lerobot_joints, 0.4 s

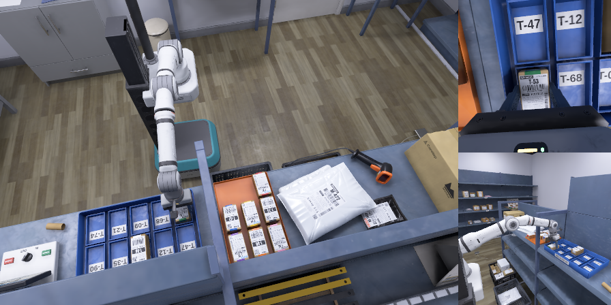R joints 92 64 41 1 65 -5, 38 -783 41, 1 -18 -98, -100 -6 0, 57. Torso joints 547. Base. Camera 193 -1120 1112, 6 47 -88, 99 -16 -1
{"j1.pos": 91.8, "j2.pos": 63.6, "j3.pos": 40.7, "j4.pos": 1.0, "j5.pos": 65.3, "j6.pos": -5.4, "grip.pos": 52, "t1.pos": 546.9, "forward.pos": 0.0, "left.pos": 0.0, "turn_left.pos": 0.0}

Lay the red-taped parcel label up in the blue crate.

{"j1.pos": 92.0, "j2.pos": 63.2, "j3.pos": 41.2, "j4.pos": 1.5, "j5.pos": 65.1, "j6.pos": -5.7, "grip.pos": 62, "t1.pos": 546.9, "forward.pos": 0.0, "left.pos": 0.1, "turn_left.pos": 0.0}
